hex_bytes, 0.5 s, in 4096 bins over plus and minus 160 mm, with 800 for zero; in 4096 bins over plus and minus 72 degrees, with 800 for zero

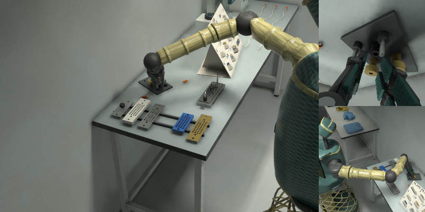R -63 1078 1755, 8 79 61, -99 0 14, 27. Base. Camera 1140, -3 58 81, 100 5 0

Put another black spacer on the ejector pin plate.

86C80488B8038047FFC25800800800
